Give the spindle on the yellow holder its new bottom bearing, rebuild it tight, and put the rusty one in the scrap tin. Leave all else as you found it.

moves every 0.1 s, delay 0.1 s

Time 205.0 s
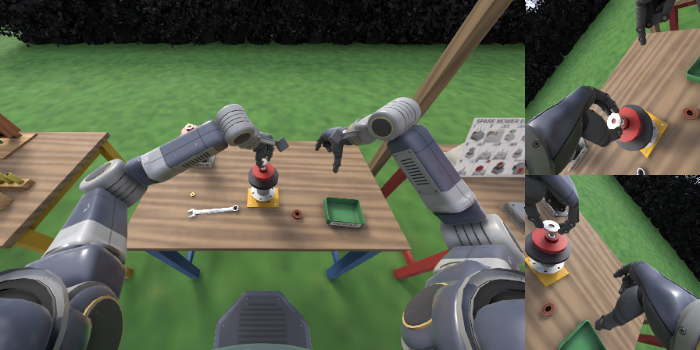C550 R553602354500600500467500594064t515493624i515600625m506543574r490540566l479540559e609589281 L501608357500600500456500410027t514476624i524436625m506432625r490457556l478458551e417580310 E500550

hold
L499499499500500500500t503478494i497509498
hold
L500500499
L502501499
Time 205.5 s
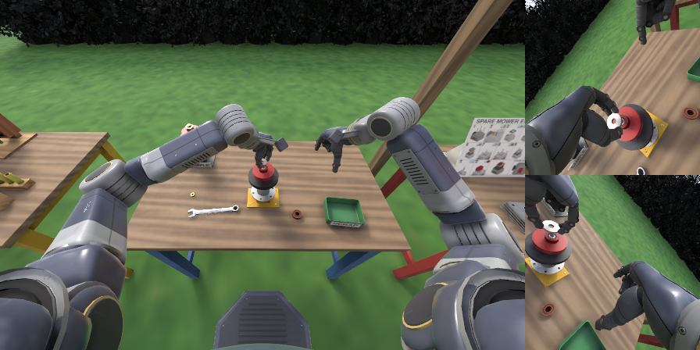C550 R552602354500600500467500594064t515493624i515600625m506543574r490540566l479540559e609589281 L501608357500600500457500410027t515476624i523435626m505433625r490457556l478458551e417580310 E500550

L503503499
L502503499
L501503499
L500502499
L499501499
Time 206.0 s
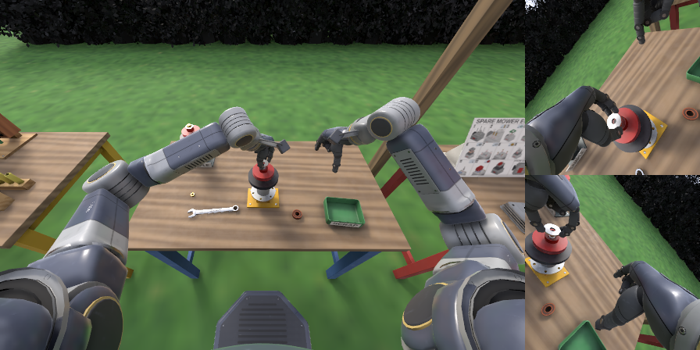C550 R552602354500600500467500594064t515493624i515600625m506543574r490540566l479540559e609589281 L502610357500600500457500410027t515476624i523435626m505433625r490457556l478458551e418580310 E500550

L499501499
hold
L499501499
L499501499
L499501498
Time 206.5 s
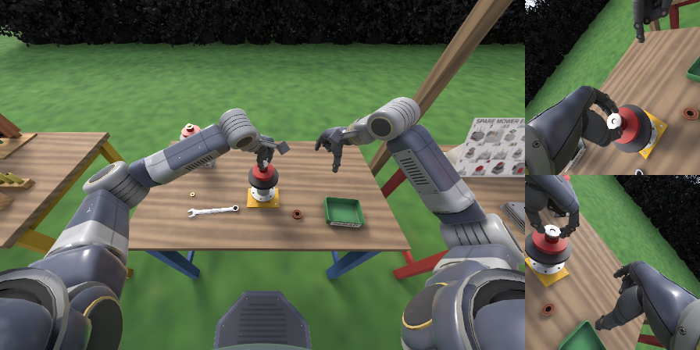C550 R552602354500600500467500594064t515493624i515600625m506543574r490540566l479540559e609589281 L502610357500600500457500410027t515476624i523435626m505433625r490457556l478458551e418581310 E500550

L500502498t501478494i499510497m501513495
L500503499
L499504499
L499504499
L500503499e499499500
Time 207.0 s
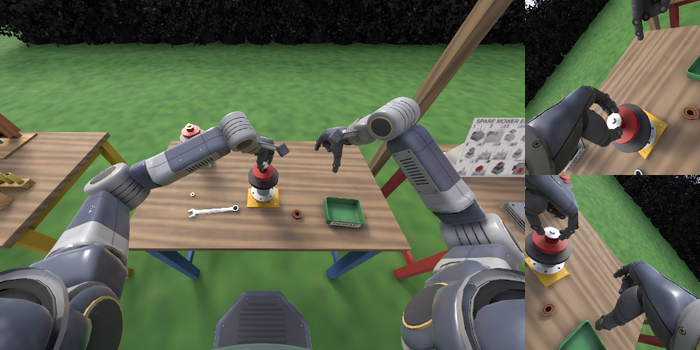C550 R552602354500600500467500594064t515493624i515600625m506543574r490540566l479540559e609589281 L502612357500600500457500410027t514476624i524436625m507433625r490457556l478458551e418582309 E500550

L500503499
L499503499
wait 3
Lt501488498i499505499m500506498
Lt500499500i500501500m500501500
Lt500501500i500498500m500498500
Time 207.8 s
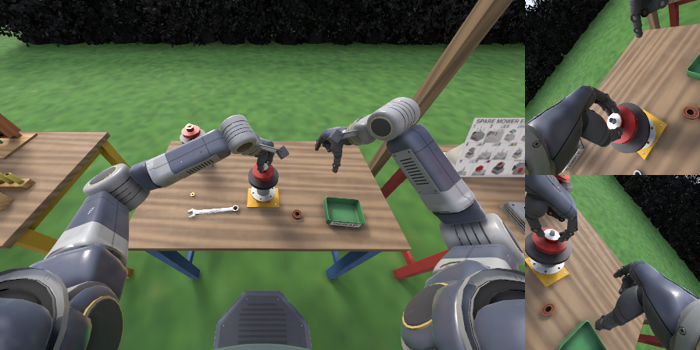C550 R552602354500600500467500594064t515493624i515600625m506543574r490540566l479540559e609589281 L502614357500600500457500410028t514477625i524436626m507432626r490457556l478458551e418582309 E500550

Lt500502500i500497500m500497500
Lt500503500i500496500m500496500
Lt500507500i500489500m500493500r500501502l500501501
Lt501509500i500487500m500490500r501503503l501503503
Lt501506500r500501505l501502505
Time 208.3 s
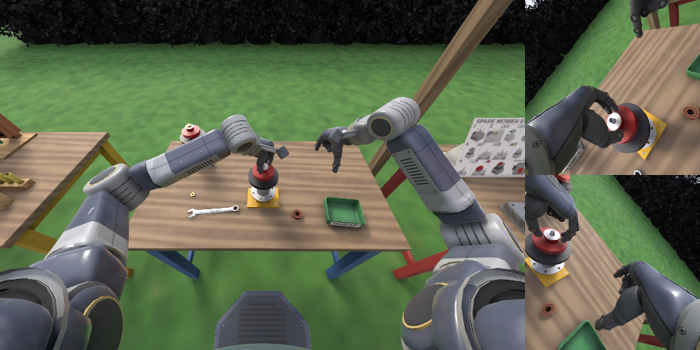C550 R552602354500600500467500594064t515493624i515600625m506543574r490540566l479540559e609589281 L502614357500600500457500410042t514483625i524427626m507425626r490458557l478459551e418582309 E500550

Lr500501504
Lr500499505l500500502
Lr500501505l500499503
Lm499500500
Lr500500502l500500503
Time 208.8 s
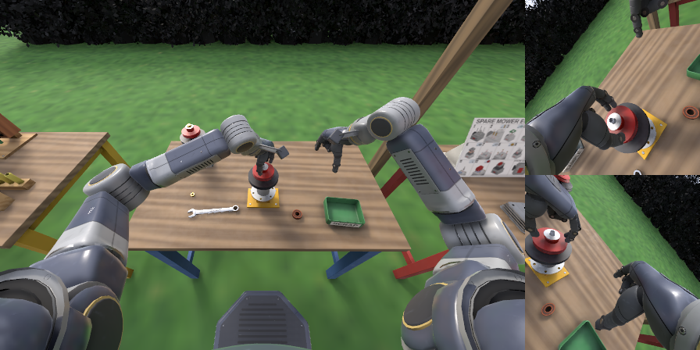C550 R552602354500600500467500594064t515493624i515600625m506543574r490540566l479540559e609589281 L502614357500600500457500410053t515487625i524420626m507419626r490459564l478460557e418582309 E500550

Lr500500501
L499493499
L499481499l501500501
L500474498
L500475498
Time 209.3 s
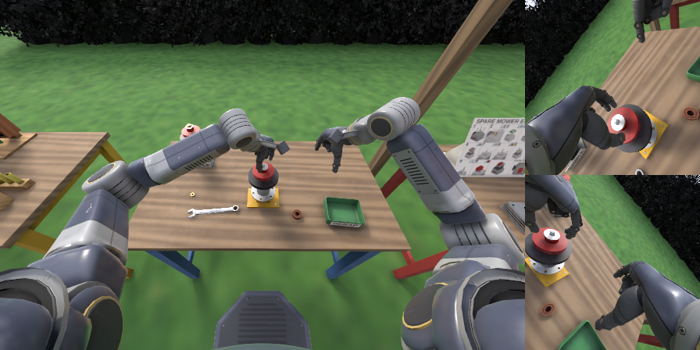C550 R552602354500600500467500594064t515493624i515600625m506543574r490540566l479540559e609589281 L502609357500600500457500410053t515487625i524420626m506419626r490460566l479461560e418581310 E500550

L500481499
L499491499
hold
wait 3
Li499499500m500501499
Lt500506501i498492501m499511495
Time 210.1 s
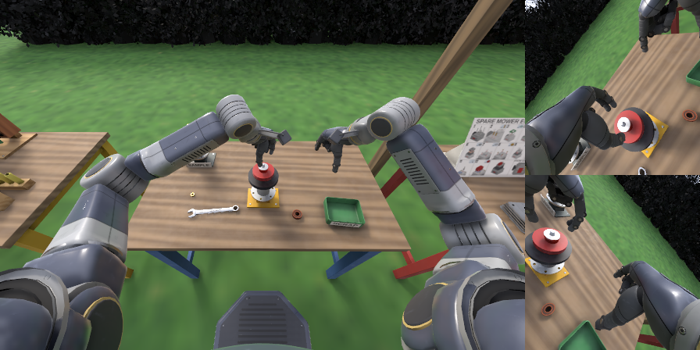C550 R552602354500600500467500594064t515493624i515600625m506543574r490540566l479540559e609589281 L502603357500600500457500410053t515487625i524420626m506419626r490460566l479461560e419577311 E500550

Lt500515501i495483501m499527481
Lt500521499i494479499m500533462
Lt500518497i493484496m501523458
Lm501510471
hold
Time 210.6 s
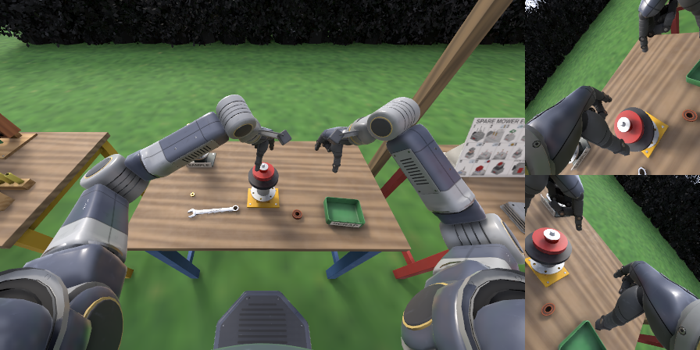C550 R552602354500600500467500594064t515493624i515600625m506543574r490540566l479540559e609589281 L502603357500600500457500410067t515509624i516398625m506455582r490460566l479461560e419577311 E500550

Lm500501495
hold
hold
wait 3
L487499505t500489502i500504501e492497497
L473499511t501484501i500511501
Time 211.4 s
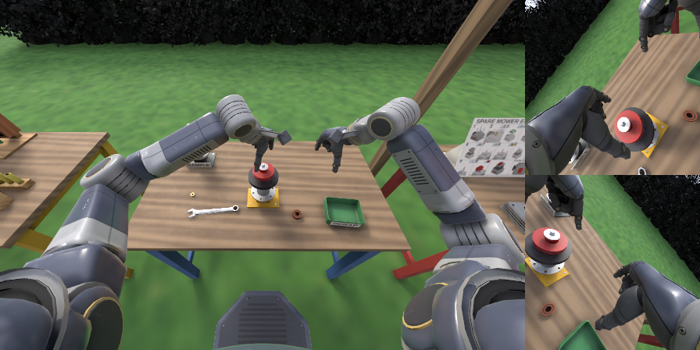C550 R552602354500600500467500594064t515493624i515600625m506543574r490540566l479540559e609589281 L502603357500600500457500410069t515511623i515399625m506457574r490460566l479461560e419577311 E500550

L462500516t500484497i500510500
L456503517t500488491
L453508514t501488483i500506490e473508481
L454514508500501500500t501491486i500510484e473510478
L456520502500502500500t501488491i501510484e475516474
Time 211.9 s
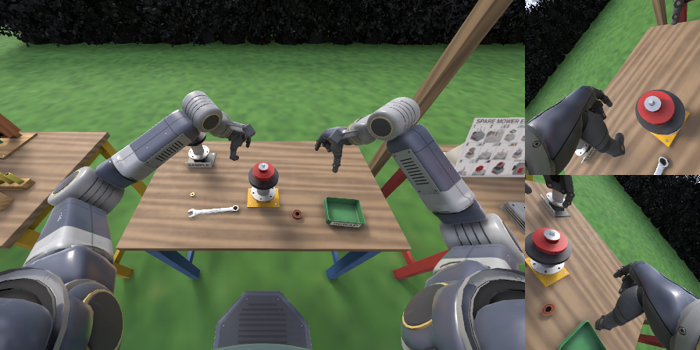C550 R552602354500600500467500594064t515493624i515600625m506543574r490540566l479540559e609589281 L480605365500600500457500410036t516487612i515415621m506457574r490460566l479461560e406579304 E500550

L458525498t500490497i501509490e478520472
L458527496500502500500t500494499i501510497e480520470
L458527496i501508499e483518470
R500500499 L458528496500501500500e486517471
L459528496500502500500e488516472
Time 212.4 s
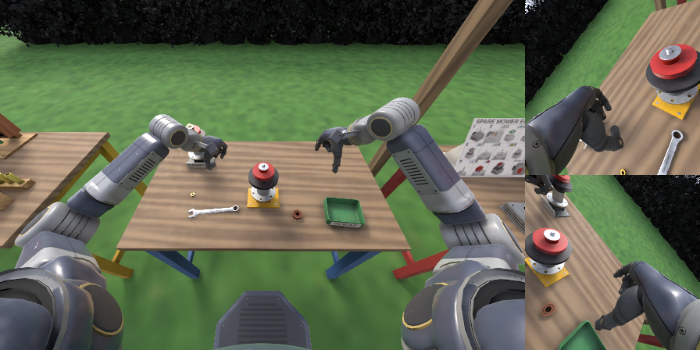C550 R552602354500600500467500594064t515493624i515600625m506543574r490540566l479540559e609589281 L457620365500600500454500411019t516477606i517430608m506457574r490460566l479461560e394589288 E500550

L459527497e490514473
L459527496500502501500t500499500
L459528496t500503500i500502500
L460528496500502500500t500496499i501507498m500500498r500500498l500500498
L462530497t500499499i500502499m501500500r499500500l500500499
